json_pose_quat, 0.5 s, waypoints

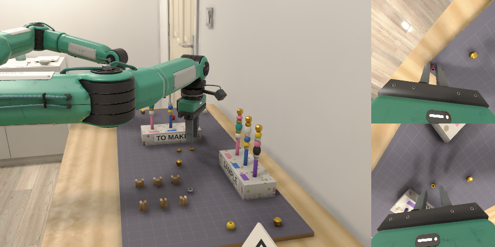R 704 42 61, 0 0 -100, -56 -83 0, 32. L 495 459 26, 1 -1 -100, 57 -82 1, 16. Base. Camera 497 -869 450, 19 92 -35, 98 -20 0
{"right": {"position": [0.704, 0.042, 0.061], "rotation": [0.001, 0.956, -0.292, 0.000], "gripper": 0.032}, "left": {"position": [0.495, 0.459, 0.026], "rotation": [0.005, 0.955, 0.298, 0.001], "gripper": 0.016}, "base": [0.000, 0.000, 0.000]}

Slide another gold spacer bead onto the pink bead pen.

{"right": {"position": [0.703, 0.042, 0.025], "rotation": [0.001, 0.956, -0.293, 0.001]}, "left": {"position": [0.495, 0.459, 0.025], "gripper": 0.012}}
